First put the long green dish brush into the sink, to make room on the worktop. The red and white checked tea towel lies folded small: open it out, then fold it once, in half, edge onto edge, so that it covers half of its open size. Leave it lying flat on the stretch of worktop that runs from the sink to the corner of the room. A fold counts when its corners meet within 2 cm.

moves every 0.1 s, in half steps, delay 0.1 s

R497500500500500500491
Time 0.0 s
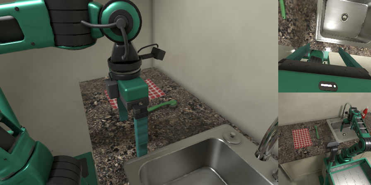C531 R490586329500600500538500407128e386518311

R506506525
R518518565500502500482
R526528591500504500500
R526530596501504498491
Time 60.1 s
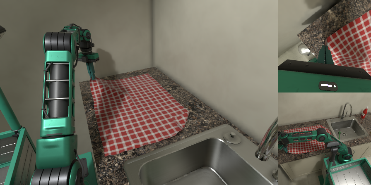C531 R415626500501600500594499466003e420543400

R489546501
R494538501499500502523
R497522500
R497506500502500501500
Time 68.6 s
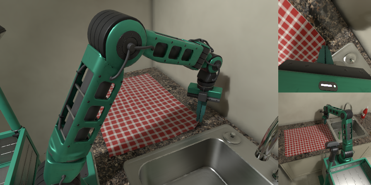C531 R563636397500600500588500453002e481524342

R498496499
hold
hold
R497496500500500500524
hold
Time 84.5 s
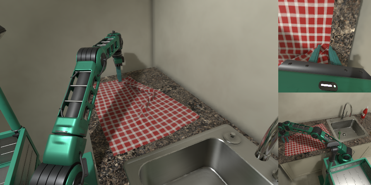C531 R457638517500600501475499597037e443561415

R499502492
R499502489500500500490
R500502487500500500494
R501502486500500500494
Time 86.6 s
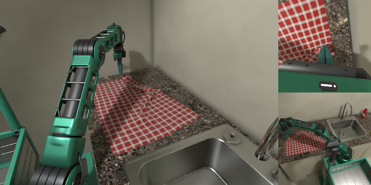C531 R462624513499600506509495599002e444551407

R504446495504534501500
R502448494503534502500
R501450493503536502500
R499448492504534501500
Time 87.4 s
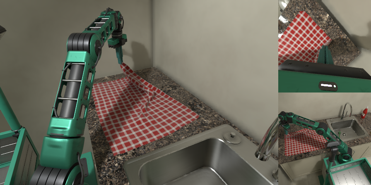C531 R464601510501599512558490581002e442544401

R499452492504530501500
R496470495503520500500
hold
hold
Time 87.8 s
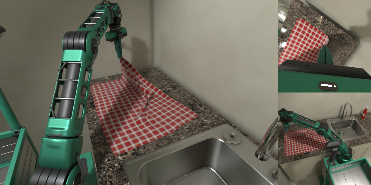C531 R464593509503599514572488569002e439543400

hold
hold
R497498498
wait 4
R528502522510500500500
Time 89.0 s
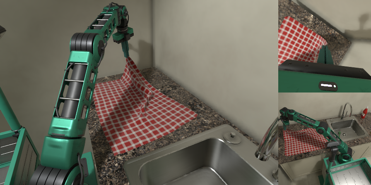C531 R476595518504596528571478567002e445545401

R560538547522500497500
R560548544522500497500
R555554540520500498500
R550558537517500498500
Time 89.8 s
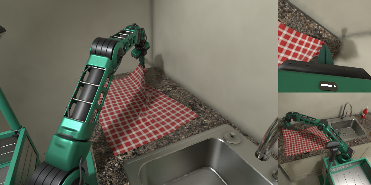C531 R501619536506586551570460559002e462550401

R523558516507500501500
R516554512507500501500
R511546509507500501500
R505526504
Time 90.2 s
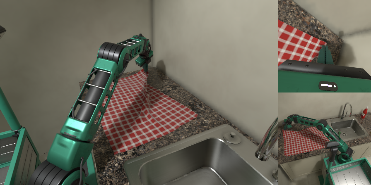C531 R506632540505584555571458557002e468556403

hold
R497498498501500498500
hold
hold
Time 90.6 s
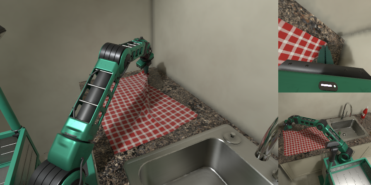C531 R507635540506583556570457556002e469556403

hold
hold
hold
R497496500
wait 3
R498502503
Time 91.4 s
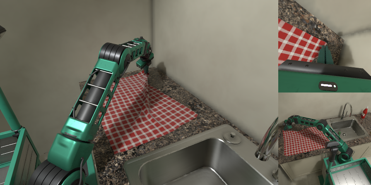C531 R507634540506583556570457556002e469556403

R499506507500500500528
R498506506
hold
R498498499
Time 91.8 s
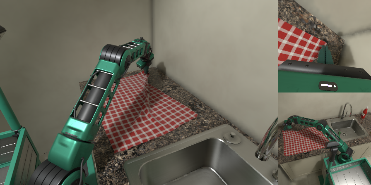C531 R507635541506583556570457557002e469558404

hold
R497500498
R497494498
R498462499504500498500
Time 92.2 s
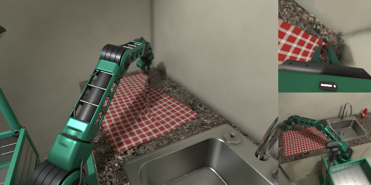C531 R507635541506583556571457556030e469558404

R503430492507502498500
R515430461503508500500e521480473
R528456431495516504504
R538474408489522507500
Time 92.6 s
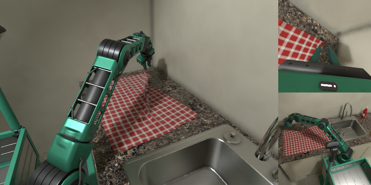C531 R510624536508582557573456552030e469552399

R537490400487524510506
R542496394484524511500
R544496392484524511500
R542498394484524511500
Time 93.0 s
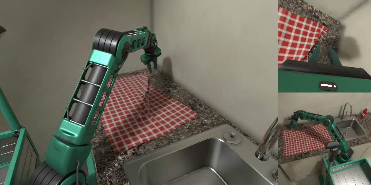C531 R519621514512587547584466542036e470541387

R542498394484524511504
R541498395484524511500
R541496392484524511500
R538496395484524511500
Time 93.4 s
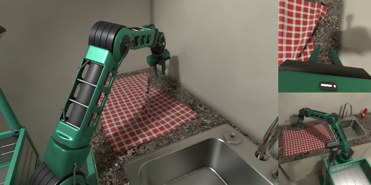C531 R529621491512593536593477529040e471534376

R542496394484526511503
R541498395484524511500
R539496398485522509500
R541496392484524508500
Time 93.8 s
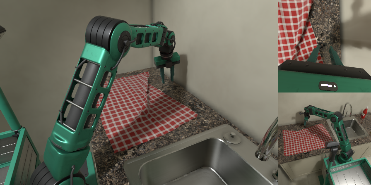C531 R538621468510597523598487513043e472529367

R538494393484526511504
R538496395484526511500
R540496397485524509503
R537498397484524511500
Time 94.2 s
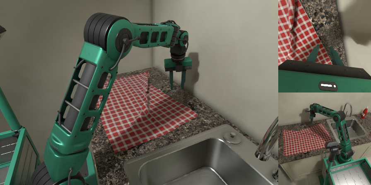C531 R547620445506599511600494495050e474527361

R538504395484524511500
R537514400489516507500
R538522403495510504500
R537536410496504502500e545516482
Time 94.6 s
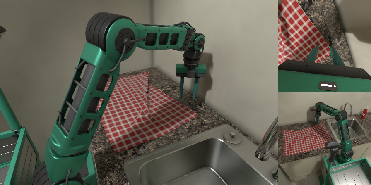C531 R556622423501600502598500481050e476526355

R534544417
R517528452
R504508482
hold
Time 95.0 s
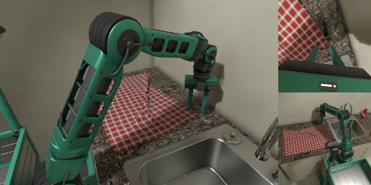C531 R561630409500600501598500480050e480526349

hold
hold
hold
R502524507500500500490
R506546512
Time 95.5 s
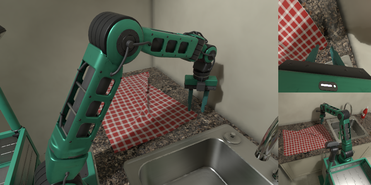C531 R561630409500600500598500479050e480526349

R505546509
R500526503
R497514500500500500482
R493502499500500500474
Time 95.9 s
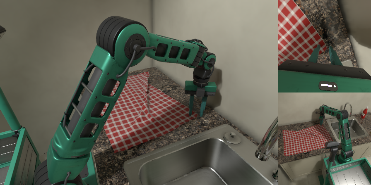C531 R563639411500600500598500479040e483528352

R491502498
R487502500500500500493
R483502502500500500493
R483502502
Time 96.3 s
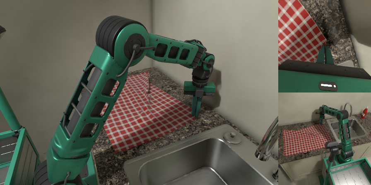C531 R561639411500600500598501479004e483528351

R483502502500500500495
R483502502
R486502502
hold
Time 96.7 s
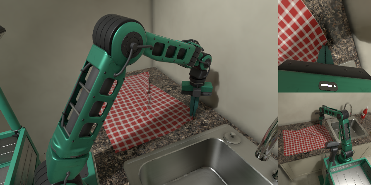C531 R559639412500600500598500479002e481527351

hold
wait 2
R508486486500508500500
R521472470500514500500
R528474461501518498500
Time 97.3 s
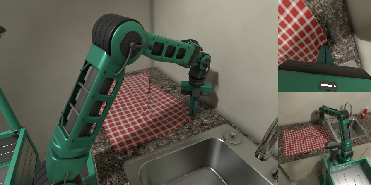C531 R559638411500600500597500477002e481527351

R526490460501518498500
R526502460500516500500
R525506461500514500500
R516504477498510499500
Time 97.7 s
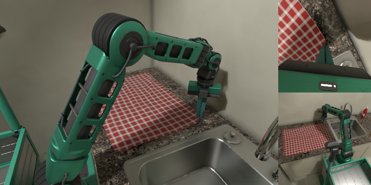C531 R565635402500600500594500465002e482526347

R503498492
hold
hold
hold
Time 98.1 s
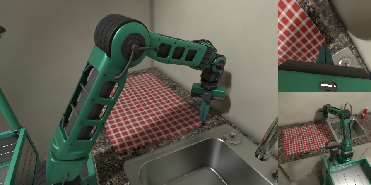C531 R567636399500600500592499461002e483527346

R479470507
R459444514
R442440519500496500500
R438458520502490501500
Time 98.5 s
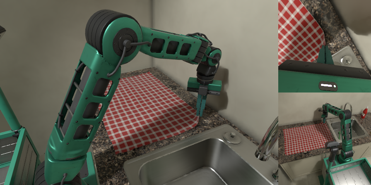C531 R562629401501600500592499461002e479524345

R429468523500486500500
R426476523500484500500
R423484524499482502500
R423488521499482502500
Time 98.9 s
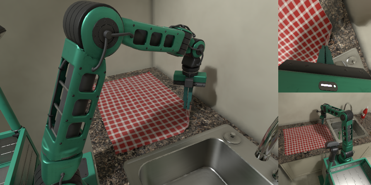C531 R547623407501600500596499472002e469519343

R422492518502480501500
R421496517502476501500
R419500513500474500500
R419502510500474500500
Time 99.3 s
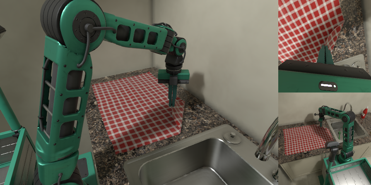C531 R530622411500600500599500488002e459516341

R420502501500474500500
R422504493499472502500
R420506486500468500500
R423508478500468500500
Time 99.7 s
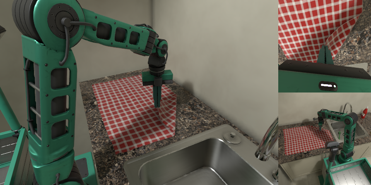C531 R513623411501600500600499509002e449513337

R427508473500470500500
R437512474500472503500
R442512470500476503500
R449514468499480502500
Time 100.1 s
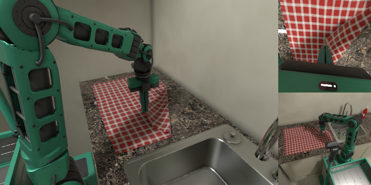C531 R498626406500600500595500531002e439510331

R453516466500480500500
R456518466500480500500
R458520462500484500500
R464522465500486500500
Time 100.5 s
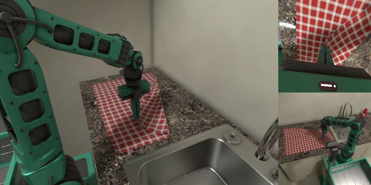C531 R489630398501600501590499544002e431509325

R479514478
R492504491
hold
hold
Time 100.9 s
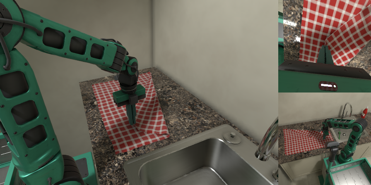C531 R485633394500600501587499548002e427509322

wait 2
R486496482500486500500
R478496463500472500500
R477496454500468500500
R480500457497470500500
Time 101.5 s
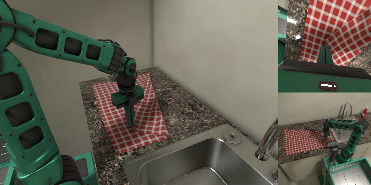C531 R483633390500600501582499557002e423509319

R485500473498482499500
R495498491500494500500
R497498498
hold
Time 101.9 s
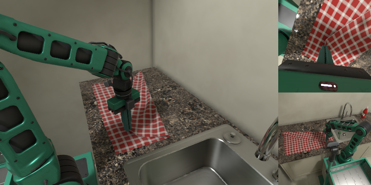C531 R480633385500600500573499568002e418510316

hold
hold
R492494481500488500500
R487492462500476500500
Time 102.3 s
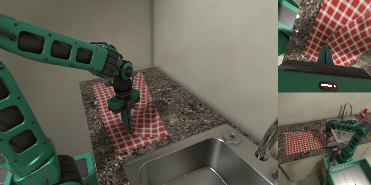C531 R480633384500600500572500569002e418510316

R486492456500474500500e484502501
R489496459498478499500
R492496474
R495498491500496500500
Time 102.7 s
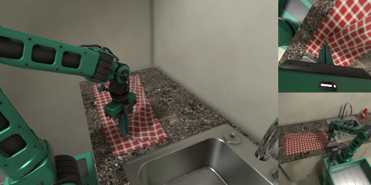C531 R478632375501600500559499581002e409511312

hold
R498498499
hold
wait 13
R496514499
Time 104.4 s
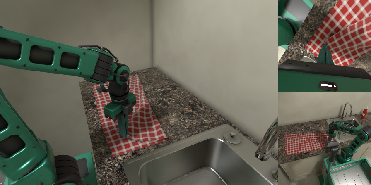C531 R478632375500600500559500581002e408511312

R494526498500500500526
R494520498
hold
hold
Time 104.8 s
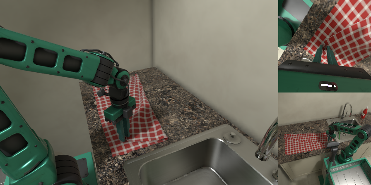C531 R477636375500600500559500581028e410511313

R497492498
R492468491
R485442486
R489424504500502500500
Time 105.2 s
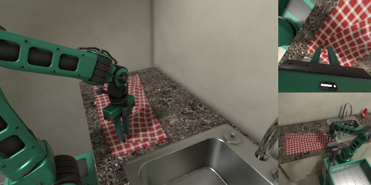C531 R476632373500600500559500581028e408512311

R495422532500506500503
R497450569500514500500
R498480597502520501504
R499494608500522503500
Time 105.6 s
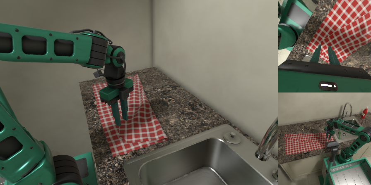C531 R476619384501600500565499576032e406512309

R498498613502522501500
R497500612503522500500
R498498613503522500504
R498498610502522501500
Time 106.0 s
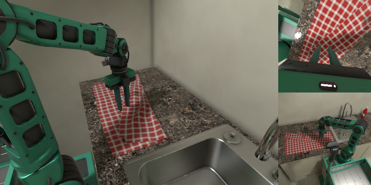C531 R476619408500600501577500564036e424509321

R498500613502522501500
R498498610503520500500
R500498611503520500504
R498498610503522500500
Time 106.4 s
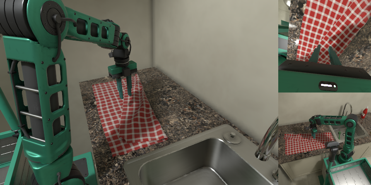C531 R476619433499600501586500551040e441511337

R499500608503522500500
R498498610503522500500
R498498610503522500504
R497498612503520500500
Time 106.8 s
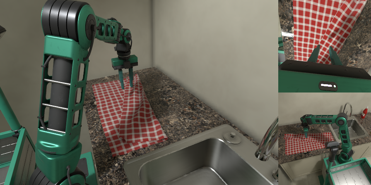C531 R476619457499600502594500535044e451518356

R500500611503522500500
R499500608503522500500
R498500613503522500505
R498500610501522498500
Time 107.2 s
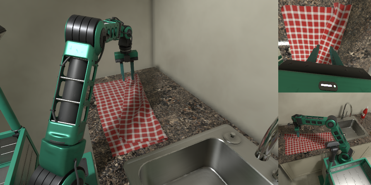C531 R477619482499600503598500519049e453529379

R499502608503520500500
R499510608507516498500
R500518607511512496500
R497528604515506497500
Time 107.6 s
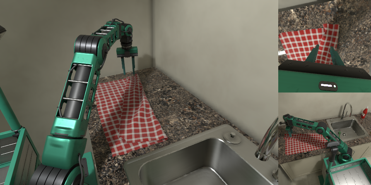C531 R477621507500600506600499505049e447547403

R502534595518502496500
R503522558512500497500
hold
R500496500
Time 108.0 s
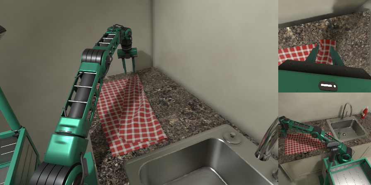C531 R477626523503599514600497503049e446563415

hold
hold
hold
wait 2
R498500496
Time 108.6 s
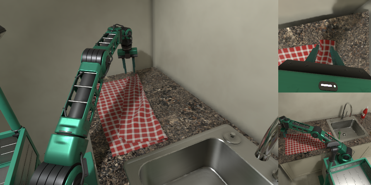C531 R477626523503599515600497503049e446563415

hold
hold
hold
R497518513500492500492
R496538528500482500485
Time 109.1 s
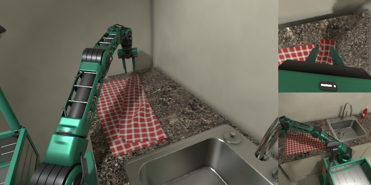C531 R477626523503599515600497503049e446563415

R495548529500480500500
R494540524500484500500
R497534513500492500500e519572530
R498526503500496500489
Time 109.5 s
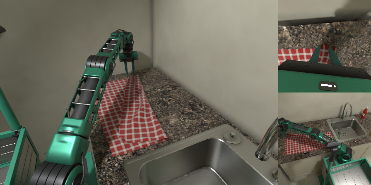C531 R477635529501599515599497516034e448574421

R497510498
R498504496502500501490
R502504497502500501490
R505504496500500500493
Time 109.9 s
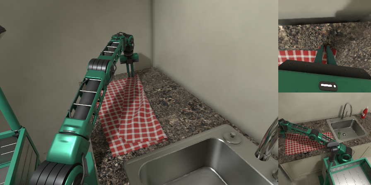C531 R477638530500599515598497518014e448576422

R508502496498502499493
R511502496
R511502496500500500495
R508504496
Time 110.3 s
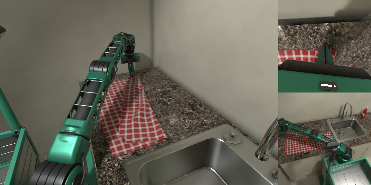C531 R479638531500599514598497517003e449580423

R504504495
hold
hold
hold
